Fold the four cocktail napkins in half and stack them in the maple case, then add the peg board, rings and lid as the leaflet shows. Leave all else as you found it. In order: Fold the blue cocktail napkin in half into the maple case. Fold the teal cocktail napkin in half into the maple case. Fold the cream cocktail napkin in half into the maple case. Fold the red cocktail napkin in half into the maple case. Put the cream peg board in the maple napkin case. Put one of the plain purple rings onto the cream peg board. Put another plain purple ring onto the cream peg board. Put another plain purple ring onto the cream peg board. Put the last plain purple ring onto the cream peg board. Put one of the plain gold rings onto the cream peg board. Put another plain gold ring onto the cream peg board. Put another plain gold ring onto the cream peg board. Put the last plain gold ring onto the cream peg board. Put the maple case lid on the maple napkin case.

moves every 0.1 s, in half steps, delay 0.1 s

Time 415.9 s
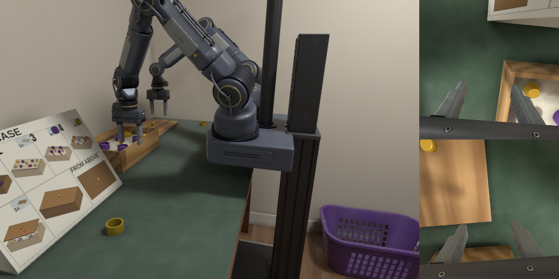C518 R433584610500600500597500477061e495477607 L427584492499600500403499523061e460464455

R560508560 L529504412
R559508562 L530506409
R561508563500500500503 L530506409501500498503
R561506563 L530506409
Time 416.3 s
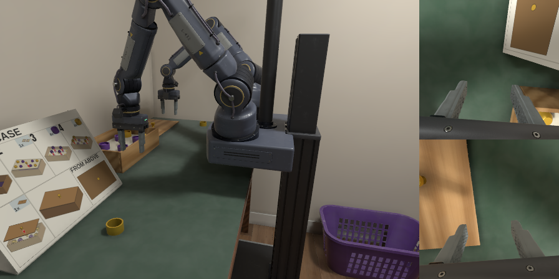C518 R445586623500600500597500477061e504476613 L433585474499600500403499523061e465461444

R562508561 L527506410
R560510560 L523508411
R560512560 L517512409
R558512560 L511516410
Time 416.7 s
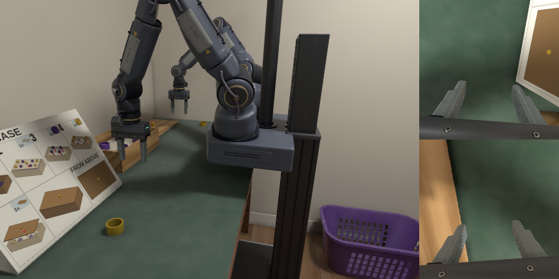C518 R457588636500600500597500477064e512476618 L438587455500600501403500523064e471460434

R558514560 L505518408
R558516560 L500520409
R557516557 L500520411
R558516560 L500522411
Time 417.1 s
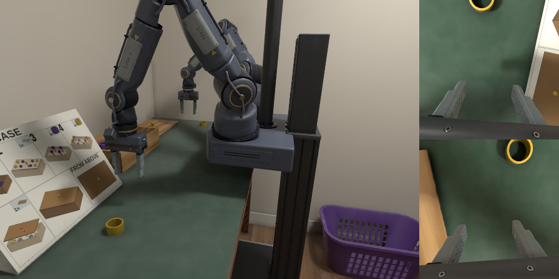C518 R469591648500600500597500477064e519478622 L439590436500600501403500523064e473462425

R558518560500500500503 L500522409498500501503
R557520557 L500524411
R553522554 L498526416500500500500
R547528546 L499532429
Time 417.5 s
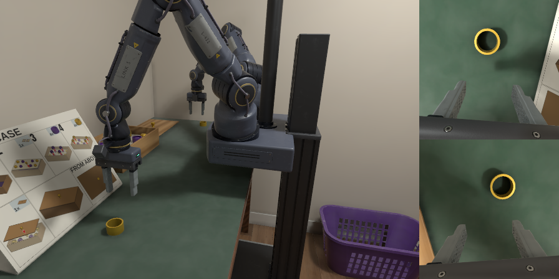C518 R481595660500600499597500477067e525481627 L439595418500600500403500523064e475467416

R539534538 L500536442500500500503
R525532523 L499532466
R513526514 L501526482
R507514504 L502514492
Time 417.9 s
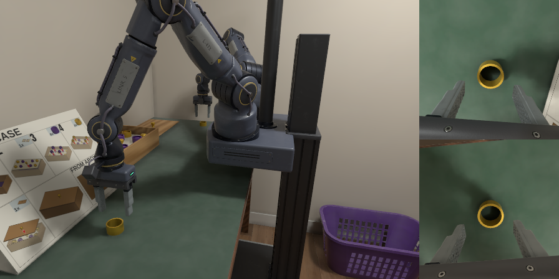C518 R488601668500600500597500477067e528487630 L438602406500600500403500523067e474474409

hold
hold
hold
hold
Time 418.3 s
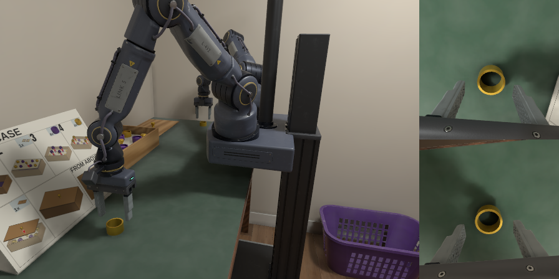C518 R489603669500600500597500477067e528488631 L438604406500600500403500523067e473475409

hold
R500498500
hold
R500500500
R500500500
L501500498
hold
R502500499 L501502498
R502504499 L498504499
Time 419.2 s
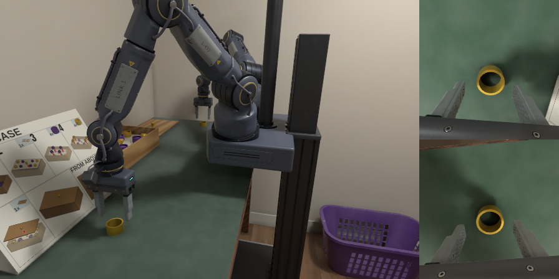C518 R489603669500600500597500477067e528489631 L438604405500600500403500523067e473475409

R504508499 L497508497
R502510501 L497510497
R502510501502500501500 L501512498
R501510498 L502510501
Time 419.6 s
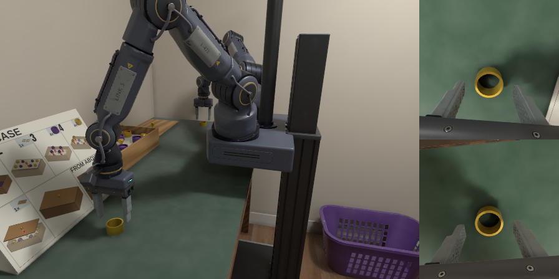C518 R489605669500600500597500477067e528490632 L437606405500600500403500523067e472477408

R502510499 L502510501
R502512499 L502510499
R502512501 L502512499
R501510498 L501510498
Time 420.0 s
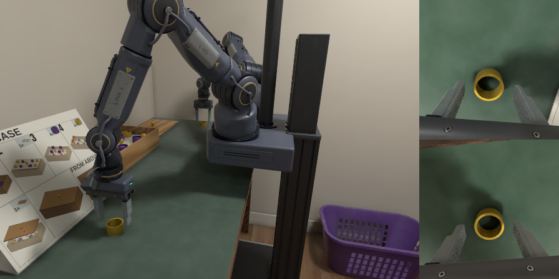C518 R489607669500600500597500477067e527491632 L437608405500600500403500523067e470478408

R500510500 L500510500
R501510498 L500510500
R502512501 L502512499
R502510499 L502510499
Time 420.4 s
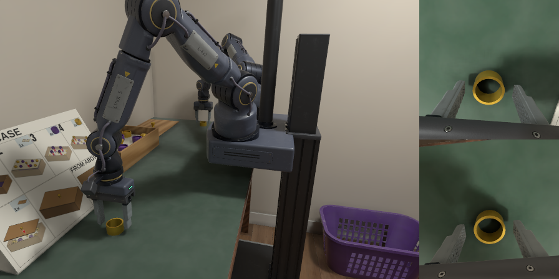C518 R489610669500600501597500477067e527493633 L437610405500600500403500523067e469480408

R502512499 L502510499
R502508499 L500508500
R502506501 L500506500
hold
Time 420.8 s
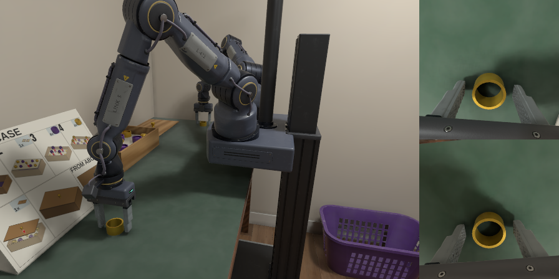C518 R489612669500600500597500477067e526494634 L437613405500600500403500523067e468482407

L502502499
R501500498
hold
hold
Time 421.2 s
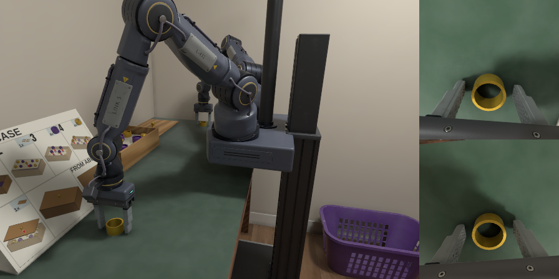C518 R489613669500600501597500477067e526495634 L437613405500600500403500523067e467482407

hold
R502498501500500500495 L502498501500500500495
L501496502
R502498501498502499500
hold
R502498499500500500495 L502500499
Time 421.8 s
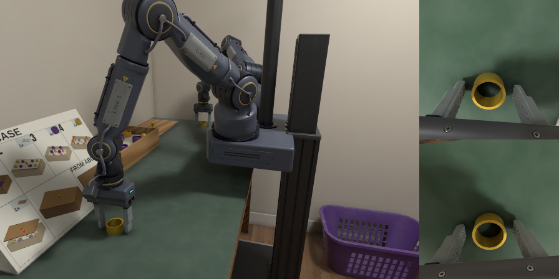C518 R489613669500600500597500477064e526495634 L437613405500600500403500523067e467482407

R501498498500500500495 L502500499499500502495
R501498498500500500495
R501500498500500500495 L500498500500500500495
R502500499500500500495
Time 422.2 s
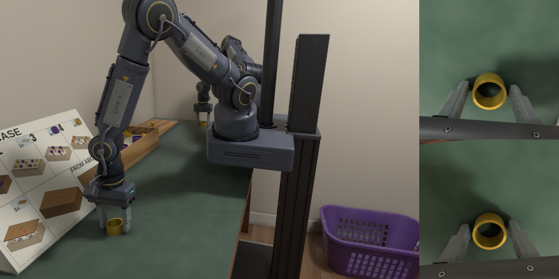C518 R489613669500600500597500476054e526495634 L437613405499600500403499523057e467482408

R502498499500500500495 L501500498500500500495
R502498501500500500497 L502500499
hold
hold
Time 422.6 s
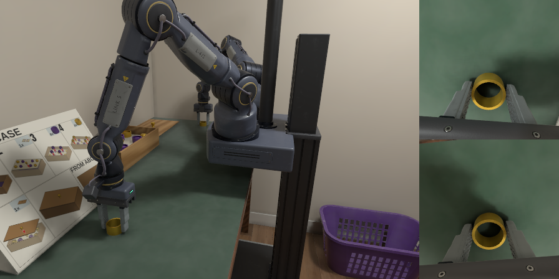C518 R489613669500600500597499476046e526495634 L437613405500600500403500523047e467482408

hold
R502498499500500500495 L500500500500500500495
hold
R501498498500500500495 L502500499500500500495
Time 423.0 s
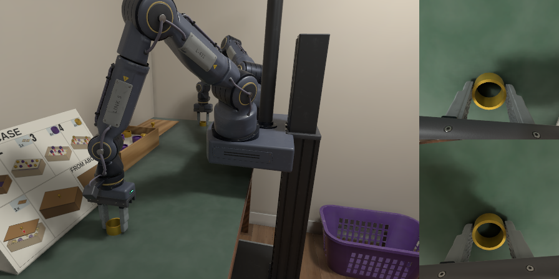C518 R489613669501600500597499476043e526495634 L437613405500600500403500523043e467482408

L502498499
hold
hold
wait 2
R502484501 L502484499
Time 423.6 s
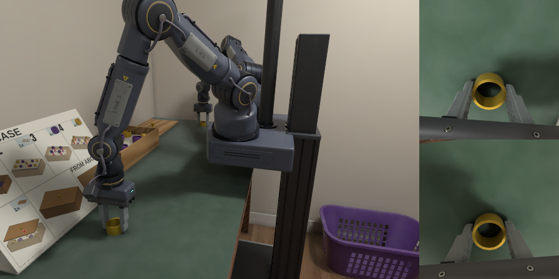C518 R489613669501600500597499476043e526495634 L437613405500600500403500523043e467482408

R502466499 L502466501
R498444491501498502500 L502446509
R491434481 L502438521
R479440465 L503442542500502500500
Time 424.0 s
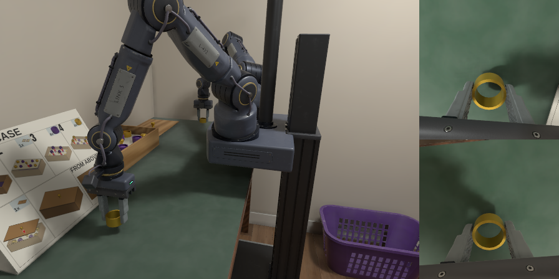C518 R489605668500600500597500477043e527491632 L437605407500600500403500523043e470477409

R468456450 L506456560
R459466437 L506466574
R457470432 L509470581
R457472430 L508474583
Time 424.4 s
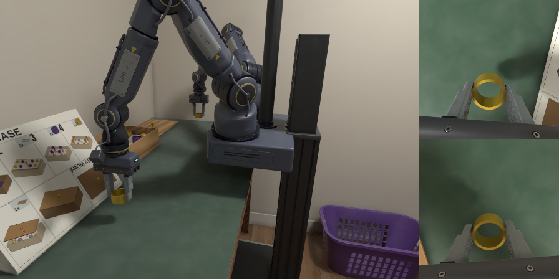C518 R481596658500600500597500477043e526481626 L438596420500600499403500524043e473468416

R457472430 L508474583
R457472432 L508474583
R457472430 L508472583
R456474427 L503474586
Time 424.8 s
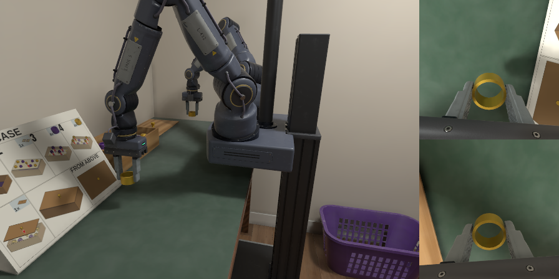C518 R472591644500600500597500477043e521475621 L440591437500600499403500524043e473463425

R454478427 L499478587
R453484429 L493484585
R452486426 L487488586
R454490427 L483492584
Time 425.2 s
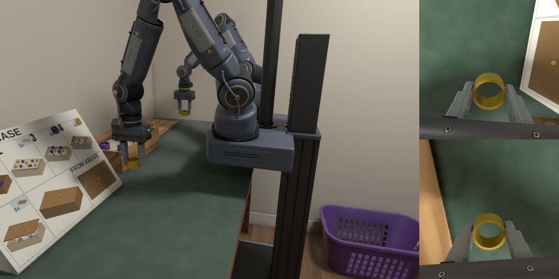C518 R462587629500600500597500477043e515471615 L439587455500600499403500524043e472460434

R454490427 L481492584
R453490424 L480490588
R454490427 L481490584
R454490427 L481490584
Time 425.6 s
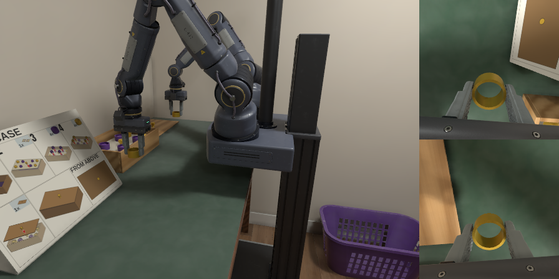C518 R452585614500600500597500477043e508470610 L434585472500600499403500524043e467461443

R453490429 L481492584
R454492427 L479492581
R454492427 L475492576
R452494426 L465494567
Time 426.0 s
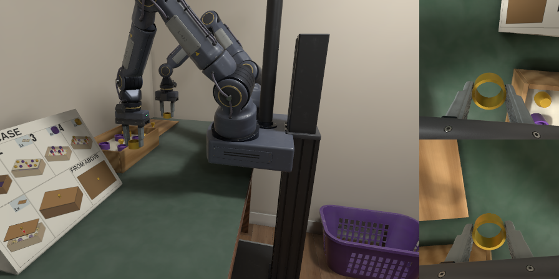C518 R443584599500600500597500477043e500470604 L430584489500600499403500524043e462463453

R450496428 L456498554
R450500428 L449500540
R450502428 L443502532
R450502428 L439504531
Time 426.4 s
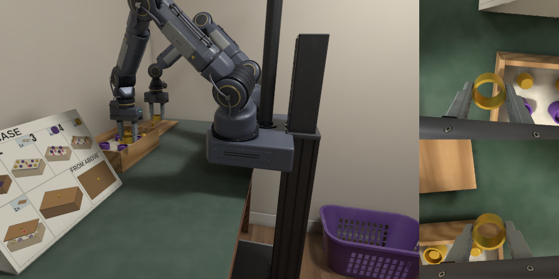C518 R432583584500600500597500477043e491473597 L420584500500600500403500524043e457467460

R451506430 L438506528
R458512441 L448512523
R468518452 L457518519
R478520467 L470520512
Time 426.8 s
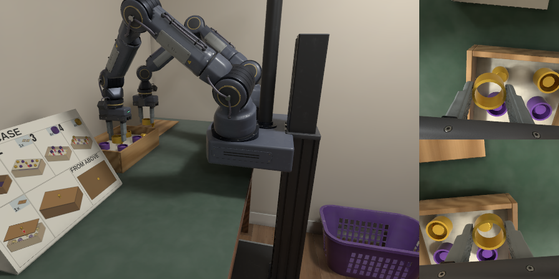C518 R422586571500600500597500477043e482477590 L408586506500600500403500524043e451474464

R487520480 L481518507
L493512502
R501502498 L500504500
hold
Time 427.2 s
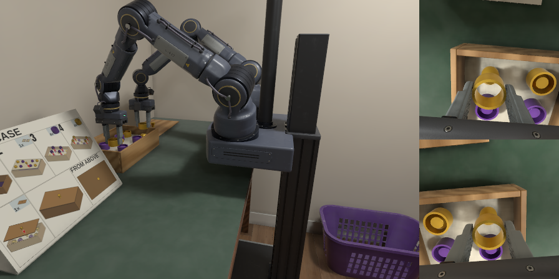C518 R420589568500600500597500477043e478481587 L405589507500600500403500524043e448479466

hold
hold
hold
hold
R504498501
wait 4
R498502499 L501502498
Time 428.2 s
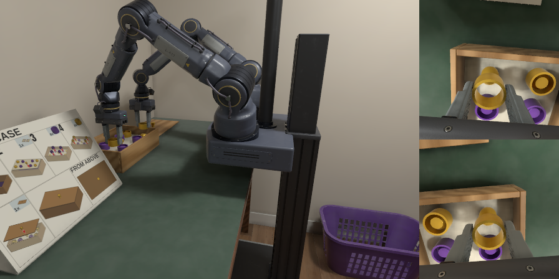C518 R420589568500600500597500477043e478481587 L405589507500600500403500524043e448479466

R498506499500502500500 L499506498
R498510499 L498510499
R500510500 L500510500
R502510501 L502510499
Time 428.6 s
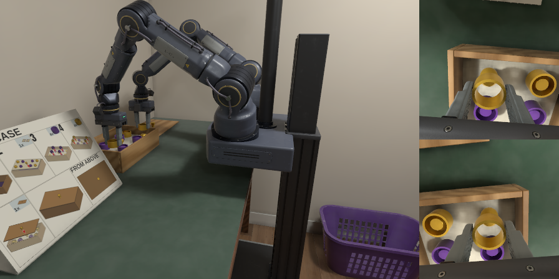C518 R419591568500600500597500476043e477482587 L404591507500600500403500524043e447480466

R502510501 L502510499
R502510499 L502510499
R502510499 L502508501
R502510499 L502508501
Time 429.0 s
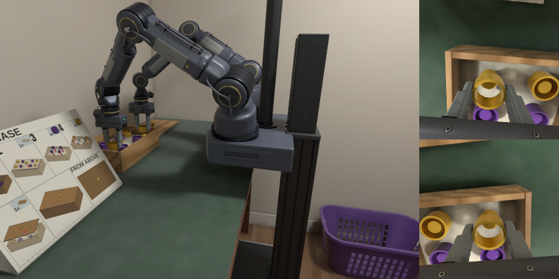C518 R419593568500600500597500476043e476483587 L404593507500600500403500524043e446481467

R502510501 L502510501
R502510501 L502510499
R502510501 L502510499
R502508499 L502510499
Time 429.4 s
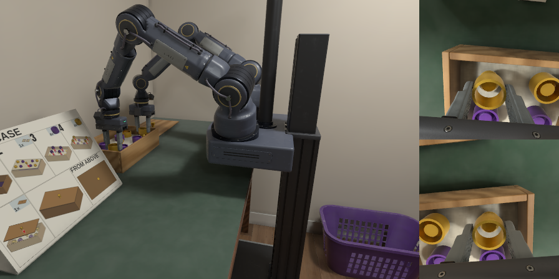C518 R419596568500600500597500476043e475484587 L404595507500600500403500524043e445483467

R501508498 L502510499
R501510498 L501510498
R502510501 L501508498
R502510501e495514509 L502508501
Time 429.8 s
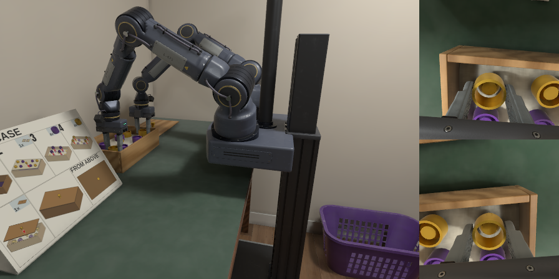C518 R419598568500600500597500476043e474486586 L404598507500600500403500524043e445484468

R502508501e495514509 L502508501
R502508499e495512503 L502508501
R502506499e494508498 L502508499
R502506499e494508498 L502506499
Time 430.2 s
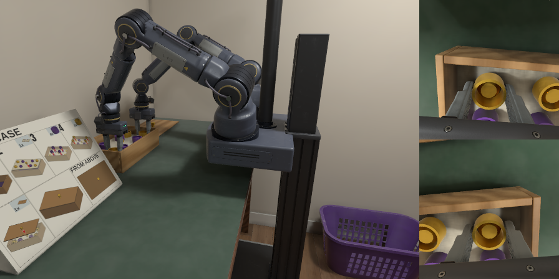C518 R419600568500600500597500476043e474488587 L404600507500600500403500524043e444485468

R500504500 L502504499
R502504501 L502504501
R502502501
L502500501
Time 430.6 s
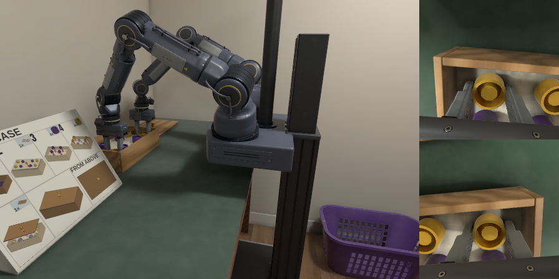C518 R419601568500600500597500476043e473488587 L404601507500600500403500524043e444486468

hold
hold
R502498499500500500510 L502498501502498501510
R502498499500500500511 L502498501502498501511
hold
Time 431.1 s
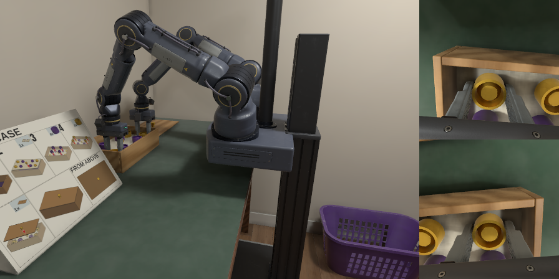C518 R419601568500600500597500476043e473489587 L404601507500600500403500523046e444486468

hold
hold
hold
R502496501 L502496499
R502492501 L502492499
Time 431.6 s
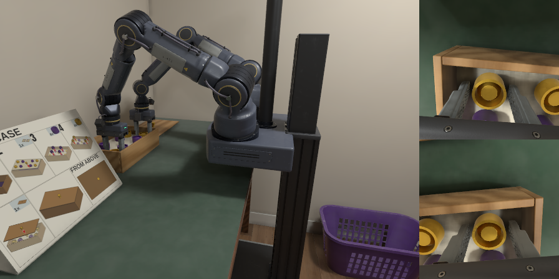C518 R419601568500600500597500476054e473489587 L404601507500600501403500523054e444486468

R502486499 L502486499
R502480499 L502480501
R501474498 L502474501
R500468500 L502468499
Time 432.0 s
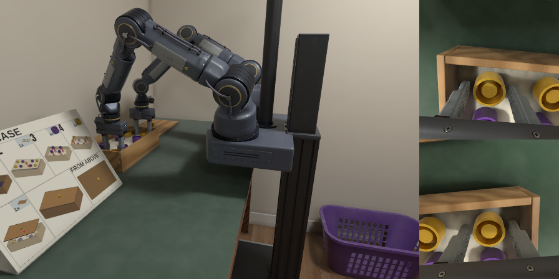C518 R419599568500600500597500476054e474487587 L404599507500600501403500523054e444485468

R502460501 L501460498
R502454501 L501456498
R502468499 L502470501
R502486499 L502486501
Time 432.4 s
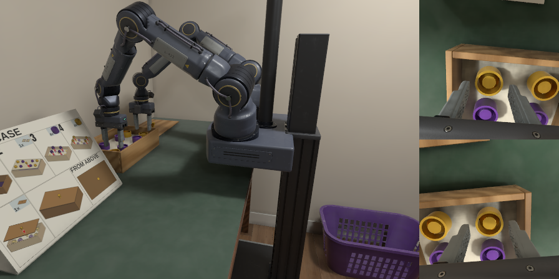C518 R419592568500600500597500476054e477483588 L404592507500600500403500523054e447480466

hold
hold
R501490502 L505484497
R501480511500498500503 L510468493500500500503
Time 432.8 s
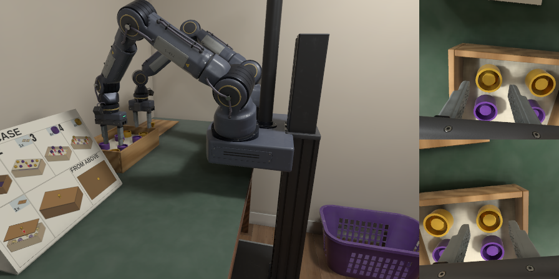C518 R419590568500600500597500476054e477482588 L404590507500600501403500523054e447480466

R499474527 L514454485
R498476543 L518452480498500499506
R497482562 L518458474
R496488574 L519468468500500500504
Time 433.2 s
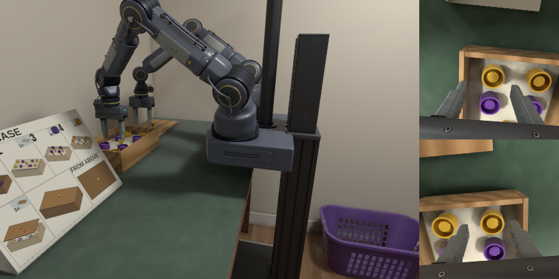C518 R419586573500600500597500477057e480480590 L406582505500600500403500523060e451474462

R496496580 L518478464
R496498582 L519480462500500500503
R496500582 L519482462
R496500582 L518482464500500500503
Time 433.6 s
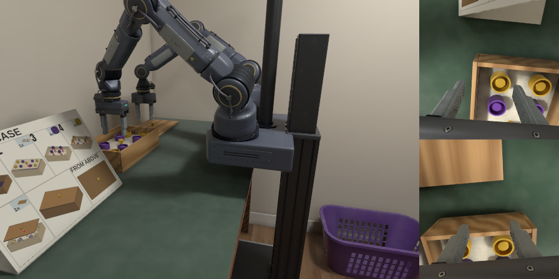C518 R418585589500600500597500477057e483482597 L410577498500600500403500523067e455469457

R496500580500500500500 L518484464
R496502580 L517484467
R496508582 L517486469
R496512582 L518490472500500500505
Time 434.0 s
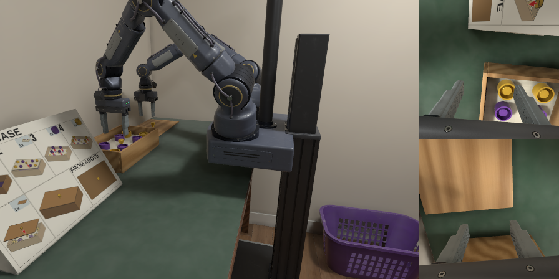C518 R416585605500600500597500477057e484487604 L413574491499600500403499523070e460465451

R496516580 L517492476
R496518580500500500503 L517492478
R497520578 L517494478
R496520580 L517494476499500498504
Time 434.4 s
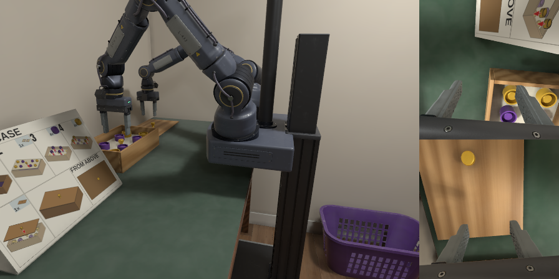C518 R415588622501600499597499477057e484494609 L417572486499600500403499523075e463462448

R497520578 L517494478
R498522574 L516494480500500500503
R499526562 L514494481
R499530549 L514496481
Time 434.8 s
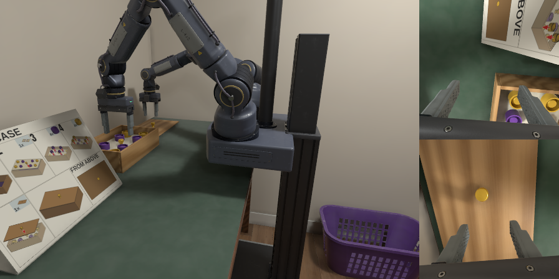C518 R414593638501600499597499477057e483506613 L419571481500600500403500523082e466460445

R498528531 L510498486
R500522516 L507498491
R500510506
L502498499500500500503
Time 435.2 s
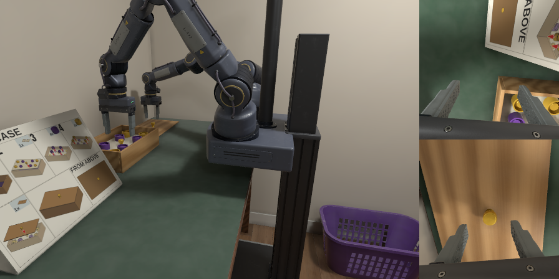C518 R414599646501600499597499477060e480516613 L421571479500600500403500523082e468459444

R502498499 L502500499
hold
hold
hold
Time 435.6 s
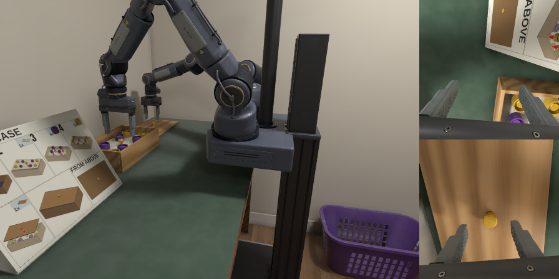C518 R414599647501600499597499477060e480516613 L421571478500600500403500523085e468459444

hold
hold
hold
R501498496
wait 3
R504500499500500500497
R507504498502500501497
